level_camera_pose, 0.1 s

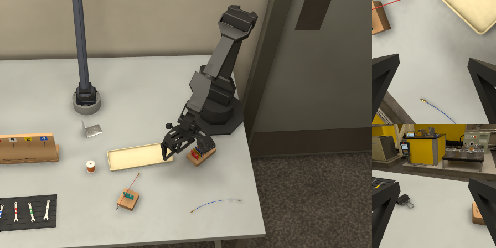R -806 1432 855, 44 10 -89, -90 -1 -44, 66. L 65 1466 913, -27 92 -28, 61 39 69, 66. Camera 1571, 6 81 58, 100 -7 0
R298858464544510411410499456066 L516866478473592472561539569066

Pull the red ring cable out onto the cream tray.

L509868475482592466584532543066
